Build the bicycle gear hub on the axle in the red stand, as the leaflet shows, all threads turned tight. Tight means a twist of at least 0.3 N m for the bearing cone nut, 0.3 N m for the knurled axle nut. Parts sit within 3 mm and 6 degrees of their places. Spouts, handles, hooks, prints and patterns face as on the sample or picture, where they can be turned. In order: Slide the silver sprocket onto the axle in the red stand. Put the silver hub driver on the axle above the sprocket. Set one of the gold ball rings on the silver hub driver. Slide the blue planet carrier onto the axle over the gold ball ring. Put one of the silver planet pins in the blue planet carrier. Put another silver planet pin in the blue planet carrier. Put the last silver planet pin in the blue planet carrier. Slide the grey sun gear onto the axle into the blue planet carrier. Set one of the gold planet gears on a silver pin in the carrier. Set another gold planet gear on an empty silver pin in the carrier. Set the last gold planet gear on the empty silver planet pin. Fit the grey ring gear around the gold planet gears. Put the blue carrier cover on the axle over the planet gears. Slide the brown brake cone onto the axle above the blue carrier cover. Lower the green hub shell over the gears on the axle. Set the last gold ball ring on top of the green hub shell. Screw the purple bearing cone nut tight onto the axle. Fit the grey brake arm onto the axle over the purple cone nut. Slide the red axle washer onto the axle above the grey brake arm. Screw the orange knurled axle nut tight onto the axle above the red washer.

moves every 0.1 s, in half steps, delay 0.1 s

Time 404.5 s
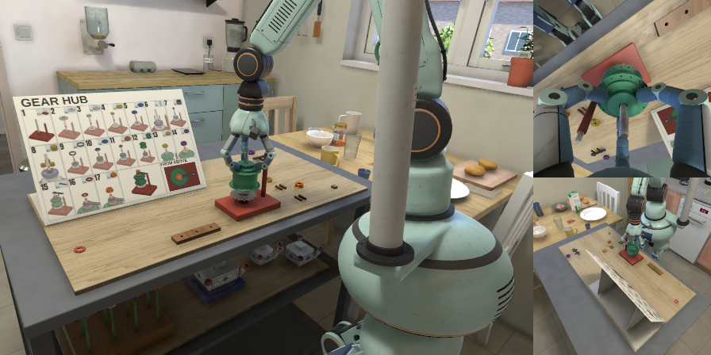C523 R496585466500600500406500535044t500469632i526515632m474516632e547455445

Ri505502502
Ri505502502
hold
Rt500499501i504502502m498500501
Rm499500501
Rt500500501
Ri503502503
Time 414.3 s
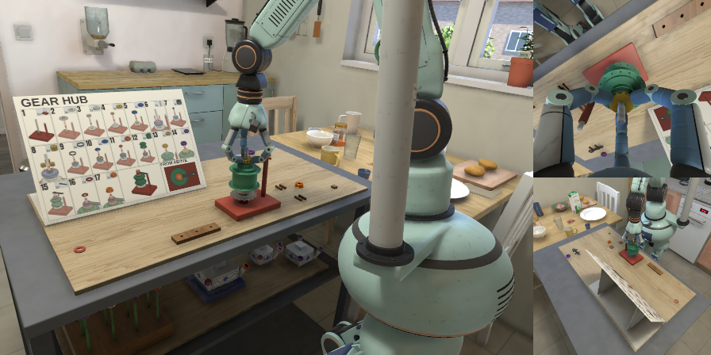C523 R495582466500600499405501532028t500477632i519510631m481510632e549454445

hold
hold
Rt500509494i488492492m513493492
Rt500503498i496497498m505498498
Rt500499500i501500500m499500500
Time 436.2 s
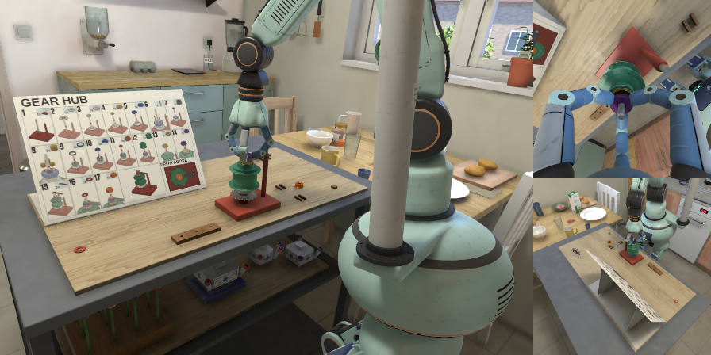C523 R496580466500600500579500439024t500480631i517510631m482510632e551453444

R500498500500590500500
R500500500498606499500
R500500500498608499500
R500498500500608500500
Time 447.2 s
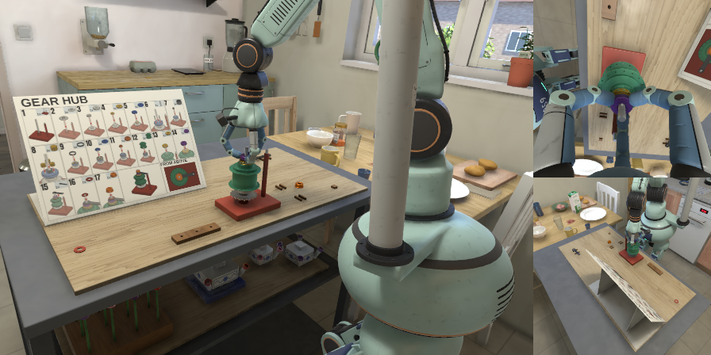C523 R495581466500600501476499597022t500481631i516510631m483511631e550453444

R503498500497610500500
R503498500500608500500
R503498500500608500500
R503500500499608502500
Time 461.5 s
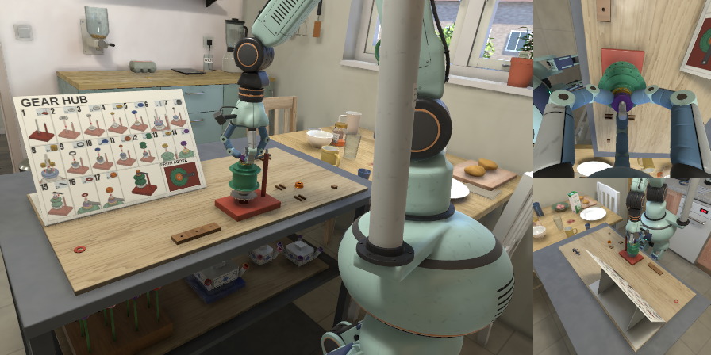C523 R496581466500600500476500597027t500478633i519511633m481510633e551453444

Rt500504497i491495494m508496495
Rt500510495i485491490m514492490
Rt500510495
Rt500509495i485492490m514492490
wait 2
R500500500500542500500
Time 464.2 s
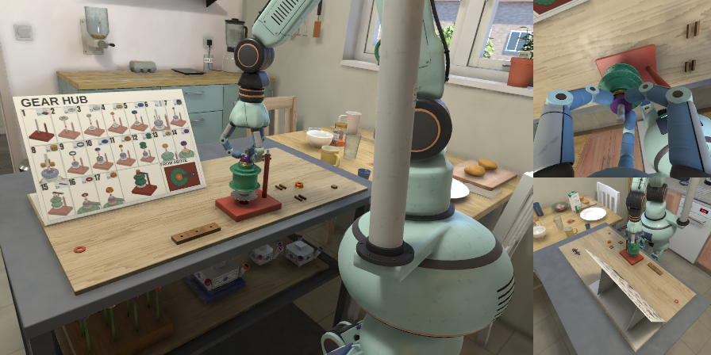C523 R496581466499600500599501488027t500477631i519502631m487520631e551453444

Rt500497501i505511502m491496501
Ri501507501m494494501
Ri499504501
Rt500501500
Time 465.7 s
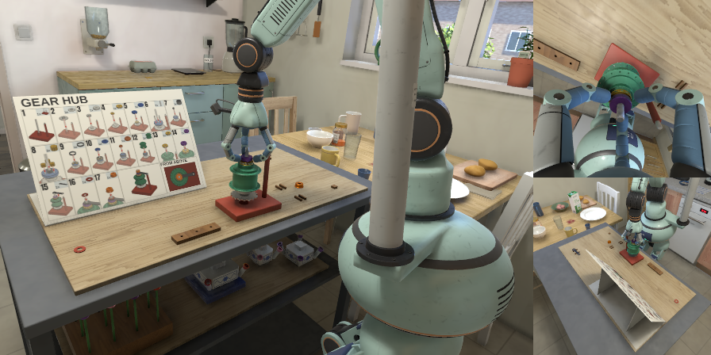C523 R496581466500600500572500570036t500474632i523513632m477513632e550453444

R502500501500398500500
R500500500500400500500
R499500502502406501500
R500500500502440501500
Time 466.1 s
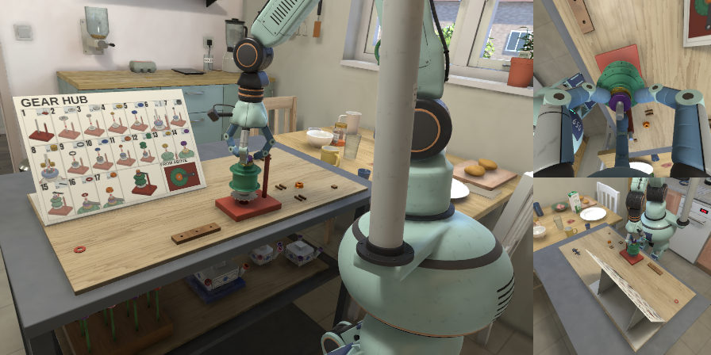C523 R496581466500600499504501600036t500474632i523513632m477513632e550453444

R500500500500480500500
hold
Rt500505500i496498500m504498500
hold
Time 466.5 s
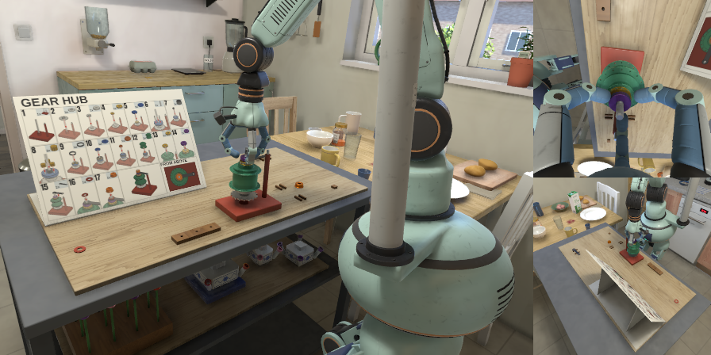C523 R496581466500600500477500597036t500474632i523513632m477513632e550453444

Rt500499500i496498500m504498500
Ri496497500m504498500
Ri496497500m504498500
R500500500i496497500m504497500
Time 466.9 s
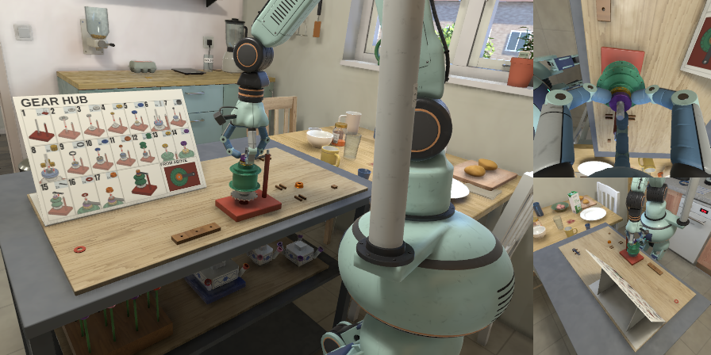C523 R496581466500600500477500597030t500474633i519511632m481511632e550453444

Ri496498500m504497500
Rt500502500i499500500m500499500
Rt500508497i492496495m508495495
Rt500514493i485491488m515491488
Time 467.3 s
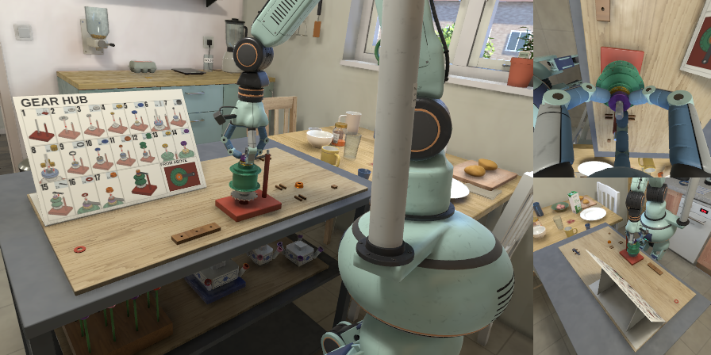C523 R496581466500600499477501597026t500474633i516509633m484509633e550453444

Rt500517490i480488482m520488483
Rt500515491i480489484
hold
Ri482489485m518489485
hold
R502498501500504500500
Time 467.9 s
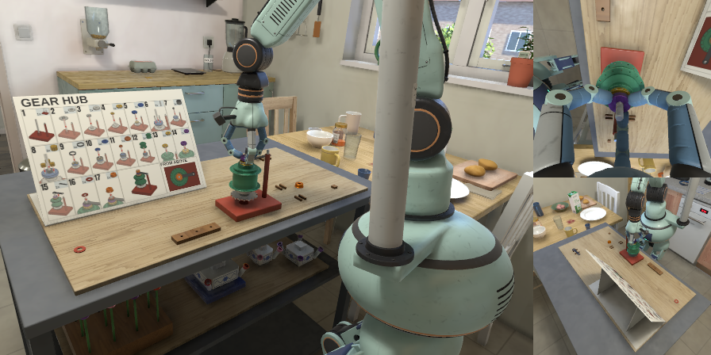C523 R496581466500600499477501597022t500477632i514509632m485509632e550453444

R500498500500532500500
R500498500500562500500
R500498500500576500500
R500498500500580500500i480493485m516485485
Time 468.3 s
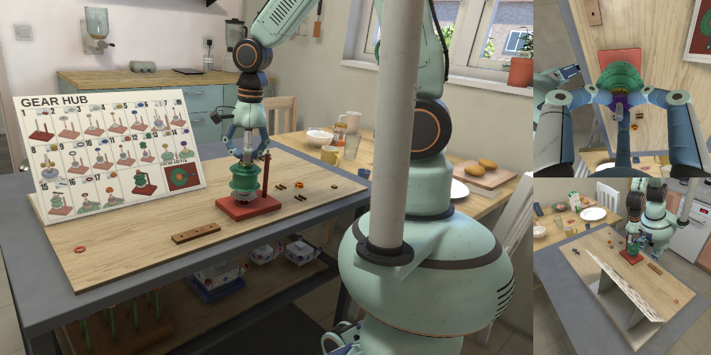C523 R496581466500600499500501600022t500477631i516506631m487511631e550454444

R500498500500578500500
R501498498500574500500i478498486m513481486
R503498497500546500500i480500487m511479486
R503496497m509477487
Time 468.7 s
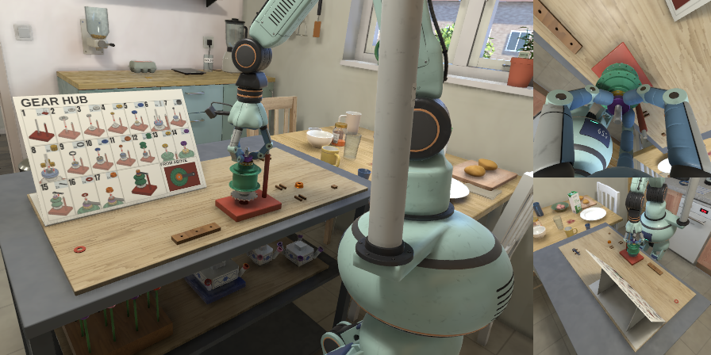C523 R495581467500600500555500584020t500478631i514502630m492516630e550454444

hold
Ri481501487m507475486
Rt500510494i486498491m507481490
Rt500504498i495500497m503495497
Rt500499500i501500500m499500500
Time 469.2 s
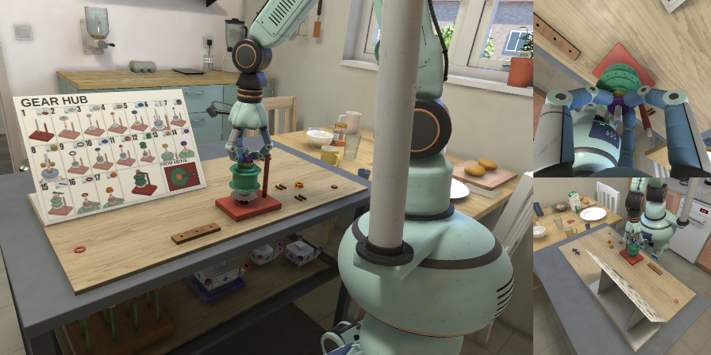C523 R495581467500600499560500580020t500478631i513504631m492516630e550454445

Rt500497500i503501500m497501500
Rt500495500i503502499m495501500
Rt500493501i508508500m490502500
Rt500497501i509509501m486498502
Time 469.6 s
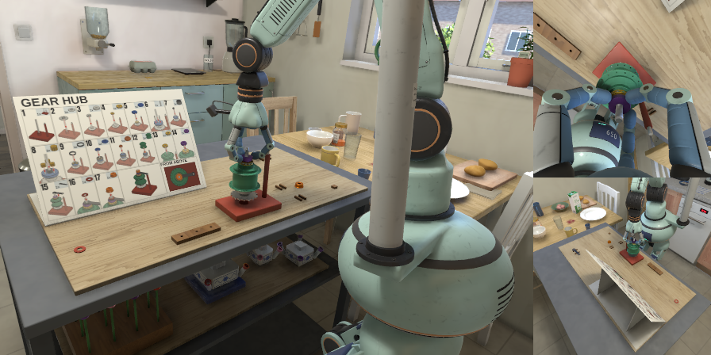C523 R495581466500600500561500580028t500474631i517505631m489519631e550453444

Rt500501501i506508502m488496502
Ri502504501m494495501
Ri499501500
Ri499500500m500498500
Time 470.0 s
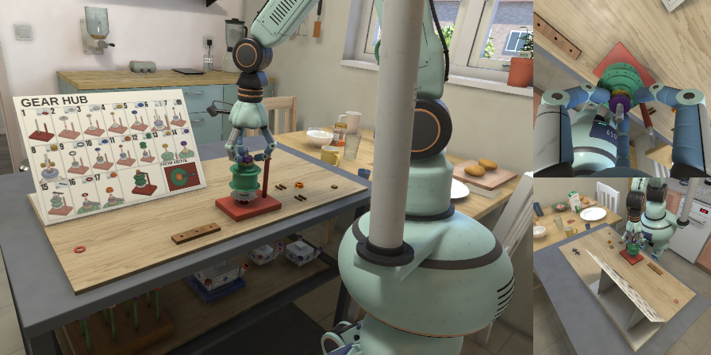C523 R496581466500600500561500580038t500474632i524513632m477515632e550453444

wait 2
R501500498500486500500
R501500496500470500500
R501500496500464500500
R501500496502466501500
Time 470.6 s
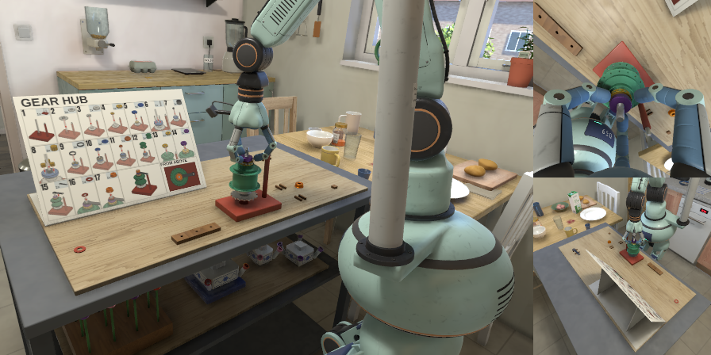C523 R496581466500600500551500586037t500474632i523513632m477514632e550453444

R501500498502478501500
hold
hold
Rt500504500i496498500m504498500
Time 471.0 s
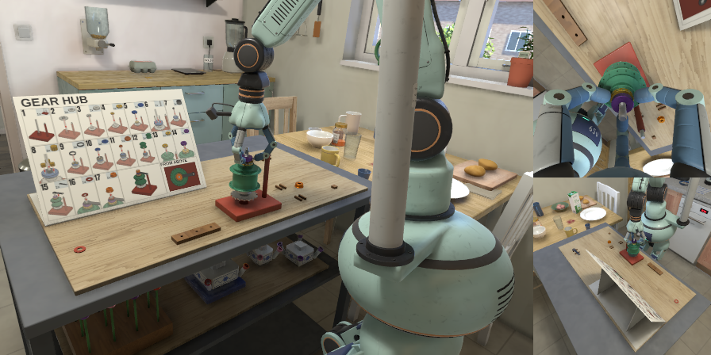C523 R496581465500600500537500593037t500474632i523513632m477514632e551453444

hold
Rt500504500i496498500m504497500
Rt500503500i496498500m504497500
Rt500503500i496498500m504497500
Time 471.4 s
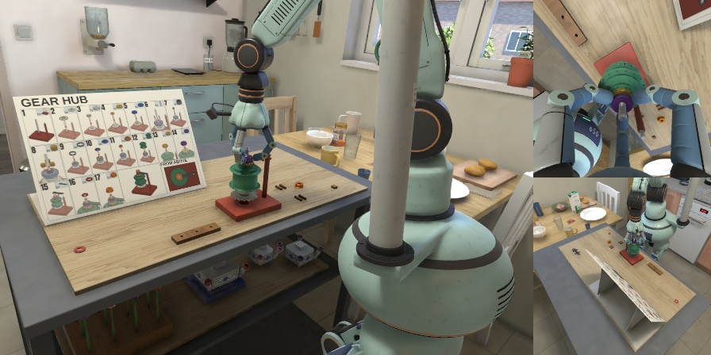C523 R496581465500600500537500593028t500478633i519511632m481511632e551453444

Rt500498500i496498500m500500501
Rt500504497i493496496m507496496
Rt500510493i486492489m514492489
Rt500513492i483490486m518490486
Rt500509495i487492491m513492491
hold
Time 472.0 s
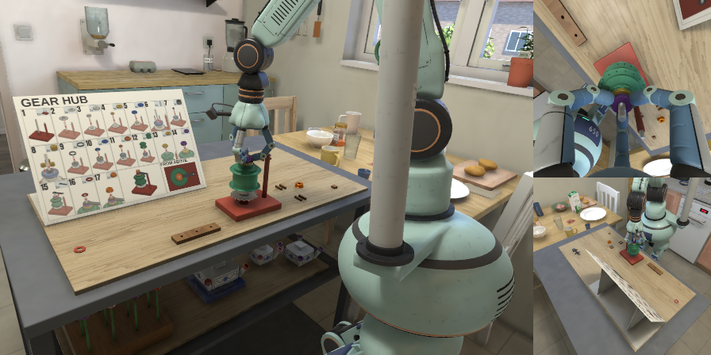C523 R496581465500600500537500593023t500480631i517510631m483510631e550453444

hold
R500498500500522500500
R500498500500542500500
R500498500500530500500
R498498499500512500500t500510494i484494490m513489490
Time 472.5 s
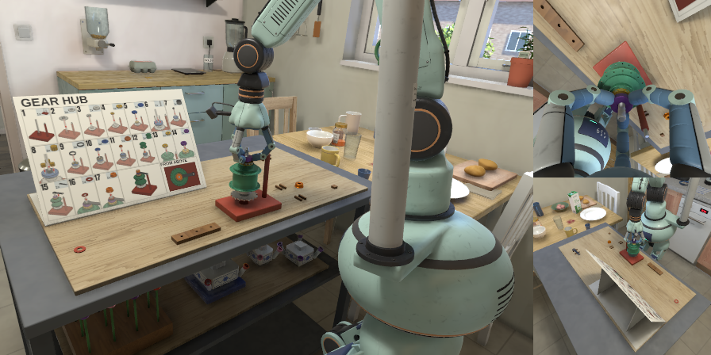C523 R496581465500600500551500586023t500480631i518508631m484511631e550453444

Rt500512493i482494488m514487488
Rt500513492i480494486m516486486
R500498500500504500500
R500500500500524500500i480494486
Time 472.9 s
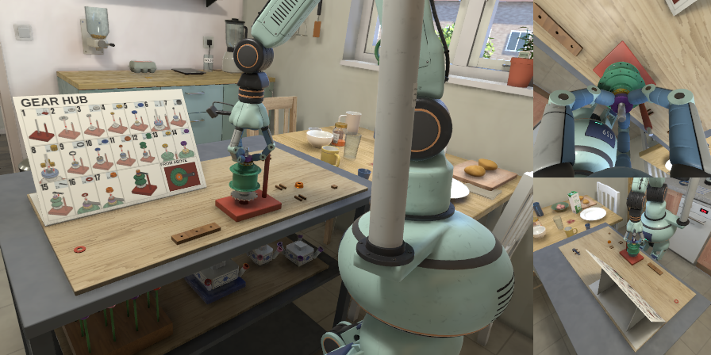C523 R496581465500600500555500584022t500480631i517507631m485512631e550453444

R500500500500542500500m515485486
R500500500500532500500
Ri479497487m514482487
R501498498
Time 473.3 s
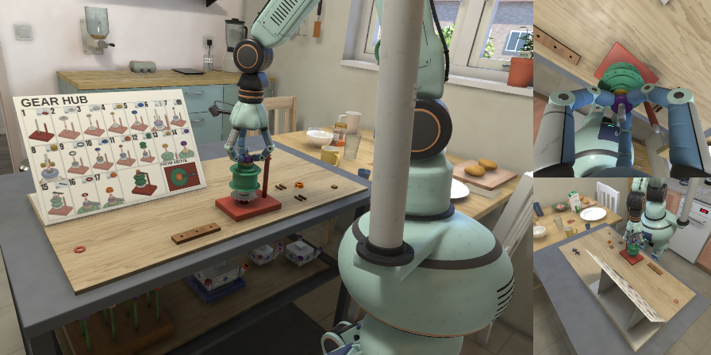C523 R496581465500600500570500571022t500480631i518505631m486514631e550453444

Ri478498487m513481487
R500500500500506500500t500515490i475497483m515479483
R500500500500526500500t500516489i473496481m517478481
R501500498500542500500t500517488i473496480m518477480
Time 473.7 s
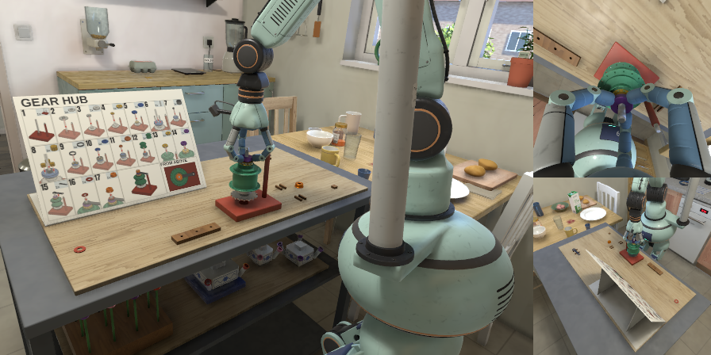C523 R496581465500600500573500568022t500481631i518505631m486514631e550453444

R501500498500532500500
R502500501t500516489i471498480
hold
hold
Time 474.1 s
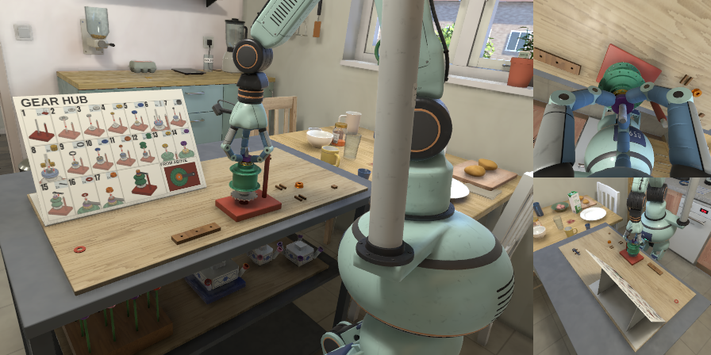C523 R496581465500600500584500555022t500481631i518504631m484512631e550453444

R503500500500526500500i471500480m520478479
R501500498500546500500
R501500498500534500500i471502480m519478480
hold
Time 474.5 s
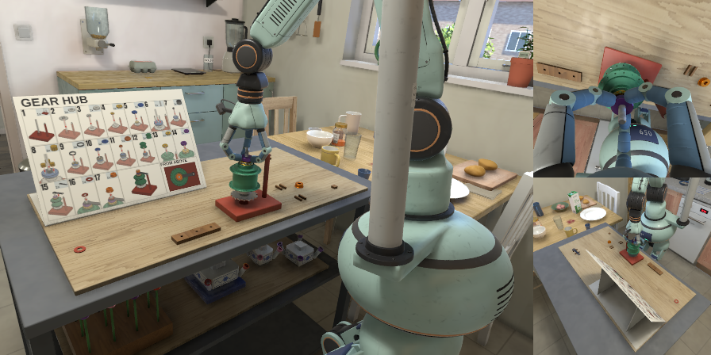C523 R495581466500600500593500538021t500482630i518502630m485514631e550453444

Ri471505481m518475479
hold
R503500497500506500500i471506481m517473479
R503500497500516500500
R503500497500528500500t501514490i470507481
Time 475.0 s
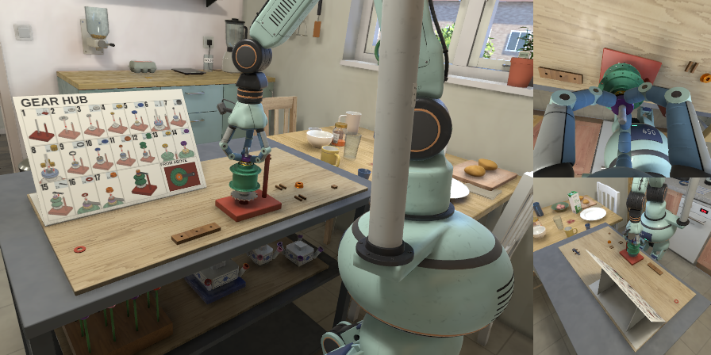C523 R495581466501600500594499535021t500483630i517502630m485514631e550454444

R501500498500534500500
R501500498502534501500m517472478
R501500498502522501500
hold
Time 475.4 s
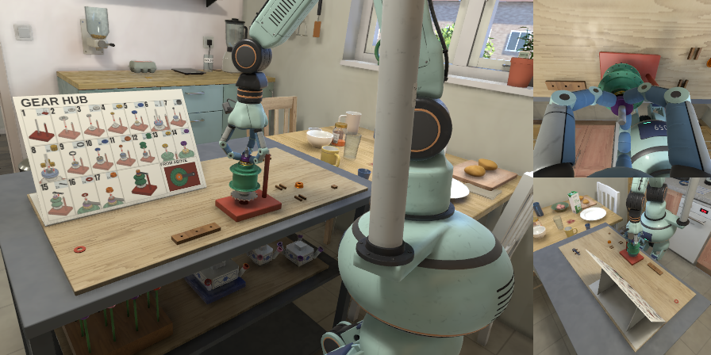C523 R495581466501600500599499515021t500482630i517501630m484514631e550454444

hold
Rt500508495i484504492m513484489
Rt500499500i499500500m501499500
Rt500498500i502501500m499500500
Rt500496500i503503500m497501500
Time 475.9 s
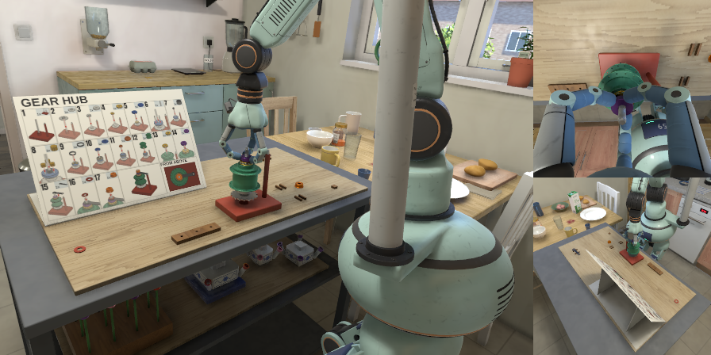C523 R495581466501600500599499513023t500481630i518500630m484516631e550454444

Rt500494500i505507500m494500500
Rt500493502i506508501m493500501
Rt500496502i506509502m494498501
Ri501507502m498497501
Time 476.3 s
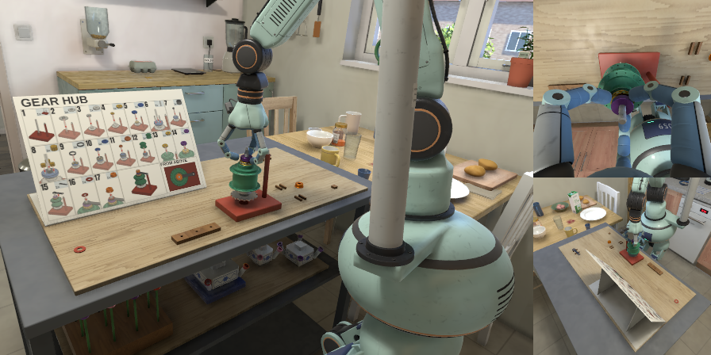C523 R496581466500600500599500512035t500474631i524507631m478516632e550454444

Ri498505501
hold
hold
R500488500
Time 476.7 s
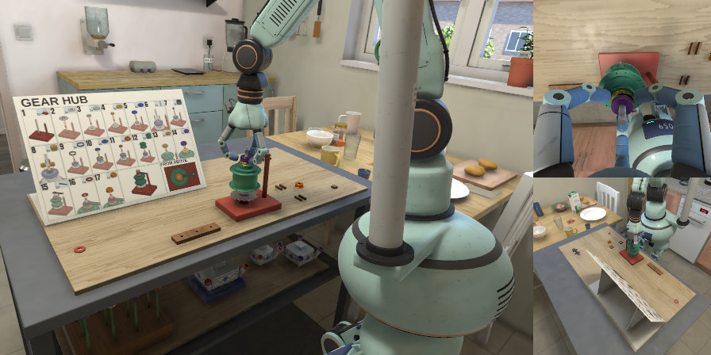C523 R496581466500600500599500512036t500474632i523513632m477513632e550454444

R500474500
R500456500
R502446504500502500500
R504456527500504500500t500503499i496498498m504498498
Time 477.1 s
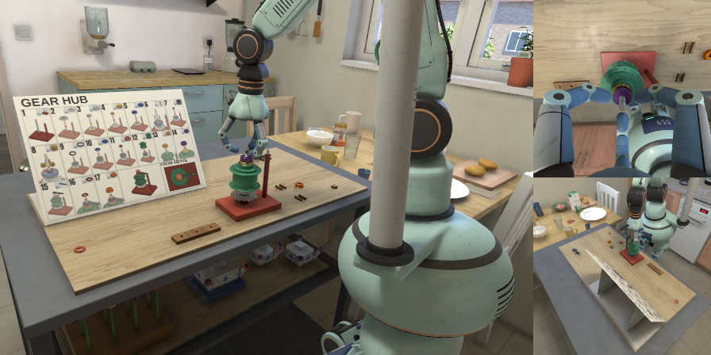C523 R496574466500600501599500511036t500474632i523513632m477513632e553452442

R507478555500506500500t500501500i500499500m500499500
R511500581498508499500t500504499i495497498m505497498
R517516596500508500500t500500501i501500501m499500501
R520524602500508500500
